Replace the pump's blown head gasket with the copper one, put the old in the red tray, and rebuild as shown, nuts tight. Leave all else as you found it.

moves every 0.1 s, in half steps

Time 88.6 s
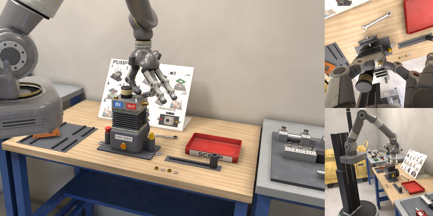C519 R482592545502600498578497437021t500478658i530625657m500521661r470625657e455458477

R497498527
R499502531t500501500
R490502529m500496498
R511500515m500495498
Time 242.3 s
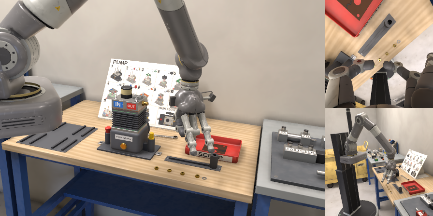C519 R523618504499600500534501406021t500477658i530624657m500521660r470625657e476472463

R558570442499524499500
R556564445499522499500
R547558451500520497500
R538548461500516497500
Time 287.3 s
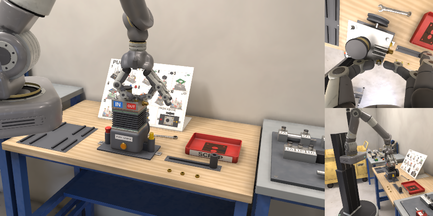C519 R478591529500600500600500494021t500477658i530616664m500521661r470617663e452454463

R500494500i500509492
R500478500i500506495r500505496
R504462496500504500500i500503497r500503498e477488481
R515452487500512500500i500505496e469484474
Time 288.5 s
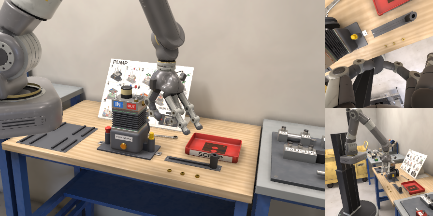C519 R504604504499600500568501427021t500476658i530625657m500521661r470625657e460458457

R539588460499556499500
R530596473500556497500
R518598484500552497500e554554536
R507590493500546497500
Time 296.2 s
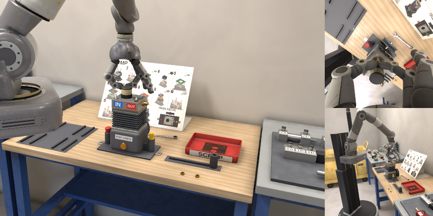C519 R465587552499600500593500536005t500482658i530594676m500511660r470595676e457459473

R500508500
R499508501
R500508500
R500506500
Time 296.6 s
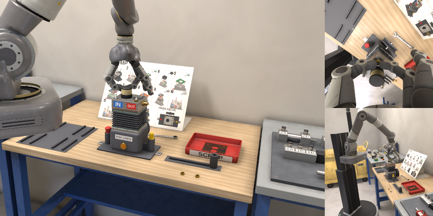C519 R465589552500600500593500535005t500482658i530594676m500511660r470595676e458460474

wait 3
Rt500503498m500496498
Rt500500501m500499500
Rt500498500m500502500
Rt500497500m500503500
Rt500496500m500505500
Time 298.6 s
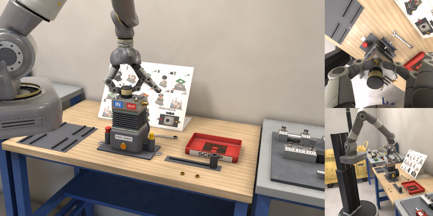C519 R466592552502600501593498536021t500475658i530622660m500520660r470621660e458460475

R517502537r500505496
R511500526t500504499i500504496
R475500512t500505498r500502498
R447498492t500504499
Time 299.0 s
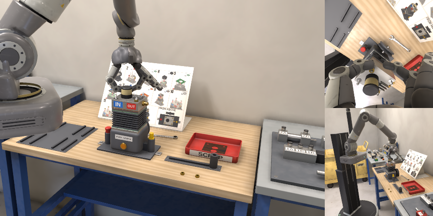C519 R465592557502600501594498535019t500478658i530622660m500520660r470625657e459462479

R448496468t500501500i500503497
R476498464
R512500481t500499500
R526502489e515504487
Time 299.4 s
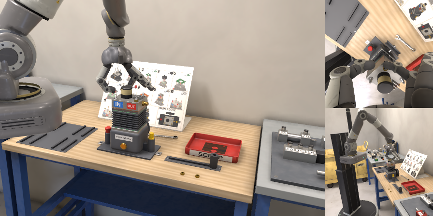C519 R460591553502600501593497536019t500478658i530621660m500520660r470625657e454458477

R524502473i500503497
R526500472
R532500491m500496499
R528500517i500503497
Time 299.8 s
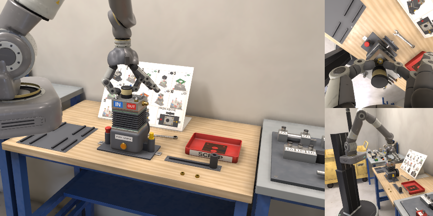C519 R466592549502600501593498536020t500478658i530620661m500521660r470625657e457459474

R506500532m500499500
R502500537i500503497
R519500536t500503499i500503497
R511500526t500504499i500506495
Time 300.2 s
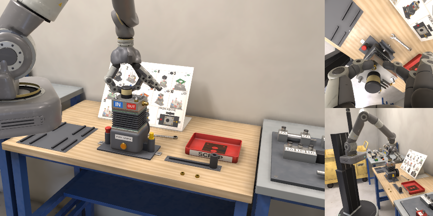C519 R467592556502600501593498536022t500475659i530618663m500520660r470625657e459462478

R475502512
R447500492t500503499i500505496
R448498468t500501500i500503497e475478483
R474498463t500499500e486482477
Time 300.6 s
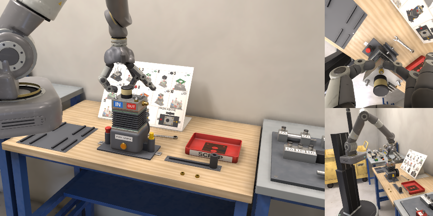C519 R459592555502600501593498536018t500478658i530623658m500520660r470625657e456460478

R512500481t500499500
R526502489
R526502475m500501500
R524500471
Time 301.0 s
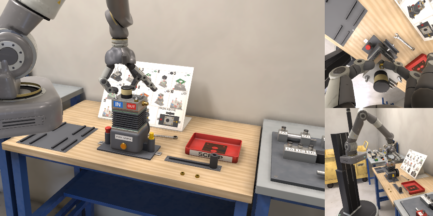C519 R462592551502600501593498536022t500478658i530625657m500523661r470625657e456458475

R532500489
R529502516m500498499
R507502534
R500500538
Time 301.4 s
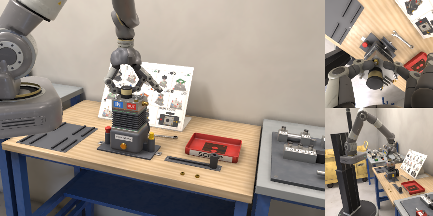C519 R466592552501600501593498536022t500475658i530625657m500520660r470625657e458460475

R519500536t500503499
R510500525t500504499
R475500512
R447500492t500504499e483490501
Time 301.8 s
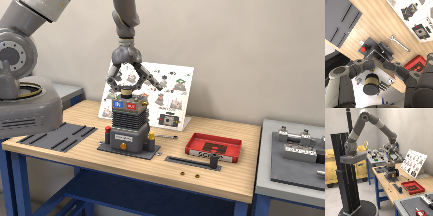C519 R466592558502600501594498535020t500478658i530625657m500520660r470625657e459462479

R448500468t500501500e478480483
R476500464t500499500
R512498481t500499500
R526500489
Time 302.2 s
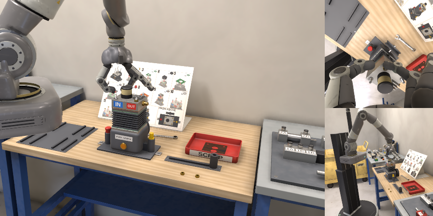C519 R460591553502600501593497536018t500478658i530625657m500520659r470625657e455459476

R524504473
R524502471m500502502
R517502491
R509502514
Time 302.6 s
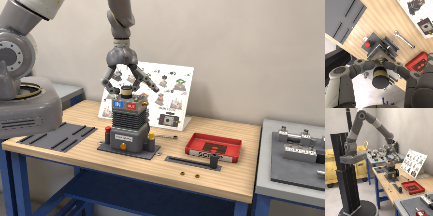C519 R464592550502600501593498536020t500478658i530625657m500521661r470625657e456459474

hold
hold
R501498499
hold
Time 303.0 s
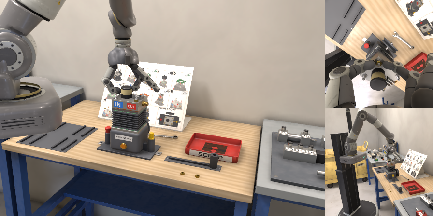C519 R465592551502600501593498535019t500478658i530625657m500520661r470625657e457459475

hold
hold
R512500492
R522500491
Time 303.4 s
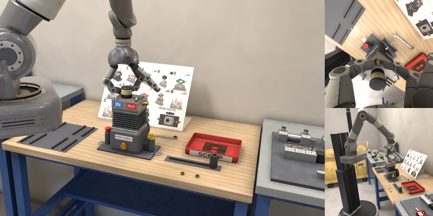C519 R465592551502600501593498536019t500478658i530625657m500520661r470625657e457459475

R510500509
R498500528
R509502538
R520502532t500503499
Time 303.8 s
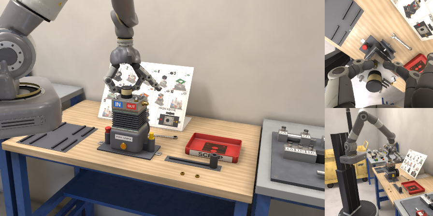C519 R467592555502600501593498536022t500475659i530625657m500520661r470625657e459461477

R494500519t500504499
R456500503t500504499e489496506
R444500481t500502500e480484492
R460500464t500499500e476476478
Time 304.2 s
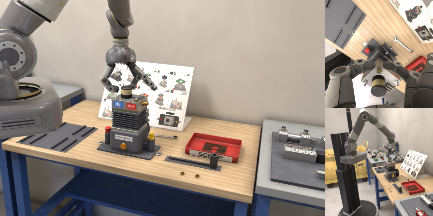C519 R460592556502600501593498536018t500479658i530625657m500520661r470625657e457461478

R494498471t500499500e491486481
R522500488m500500499
R529502480
R526502469
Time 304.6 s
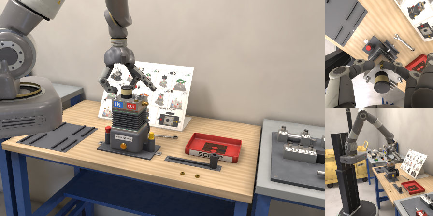C519 R462592552502600501593497536020t500478658i530625657m500521660r470625657e456459475

R527502479
R533500503m500498500
R518500525
R499500534
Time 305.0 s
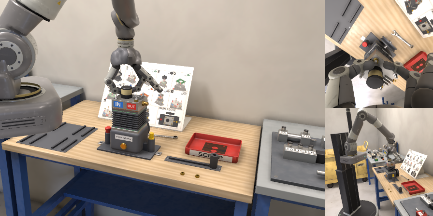C519 R467592551501600500594499535021t500476658i530625657m500520660r470625657e458460475

R507500539
R518502533t500503500
R494502519
R456502503t500503499e489496506
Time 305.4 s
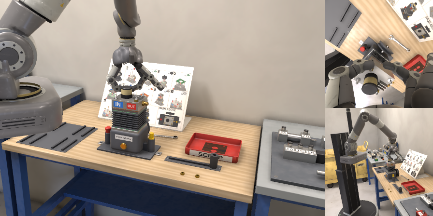C519 R467592557502600500594498535020t500477658i530625657m500520660r470625657e459462479

R444498481t500501500e478484491
R460498464e475476480
R494500471e489486482
R522500488e507500490
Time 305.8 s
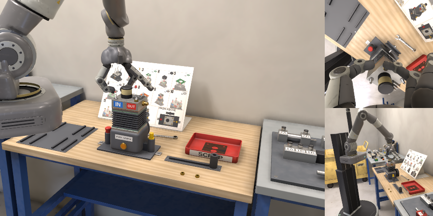C519 R459591553502600502593497536018t500478658i530625657m500519659r470625657e455459476

R529504480e508500485
R527504468e505496480
R538504470m500505503e511502483
R553504478m500506504e519510491
